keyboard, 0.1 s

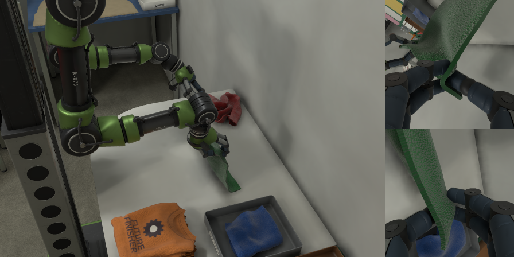R 98 957 996, 55 79 26, 80 -59 9, 0, tips 0 -5 142, 12 6 144, -12 5 144. L 31 935 1249, 50 44 -75, 62 42 66, 0, tips 0 5 141, 12 -7 144, -12 -6 144. Base. Camera 1152, 0 65 76, 100 0 0

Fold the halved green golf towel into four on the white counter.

R> a5 f6 s2 j1 L> a4 f5 s2 q1 j1
